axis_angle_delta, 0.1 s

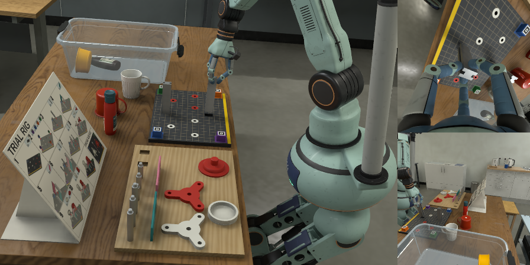R 293 -300 151, 13 18 -97, 99 -1 13, 17, tips 0 -12 145, 16 9 146, -16 9 146. Base. Camera 416 1236 862, -5 -85 -52, -100 0 8

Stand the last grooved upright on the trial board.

position: 0.0 0.0 -0.3; rotation: -0.86 0.47 -0.19 0.2; gripper: 0.2; thumb: 0.0 0.6 -0.3; index: -1.6 -0.5 -0.8; middle: 1.7 -0.5 -0.8
base: 0.0 0.0 0.0
